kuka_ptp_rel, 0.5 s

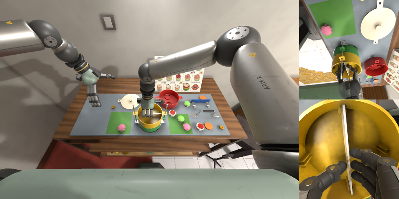R joints 104 5 -119 95 -60 20 0, 456 14 126, -15 1 -99, -99 0 15, 5, tips 0 -13 144, 23 10 146, 0 10 146, -23 10 146. L joints 126 54 -125 107 -62 33 -49, 510 237 280, -4 -37 -93, 97 -25 6, 126, tips 0 98 129, 23 -97 132, 0 -97 132, -23 -97 132. Torso joints 796. Base. Head 0 52. Camera 131 2 695, 61 0 -79, 0 -100 0

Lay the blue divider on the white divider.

R: PTP_REL {A1 0.90, A2 0.32, A3 0.66, A4 0.52, A5 -0.61, A6 0.69, A7 0.19}
R: GRIP(14.8)
R: SET_thumb({thumb_x 0.0, thumb_y -0.1, thumb_z 1.0})
R: SET_index({index_x 0.0, index_y 0.7, index_z -0.1})
R: SET_middle({middle_x 0.0, middle_y 1.6, middle_z 0.3})
R: SET_ring({ring_x 0.0, ring_y 1.7, ring_z -0.2})
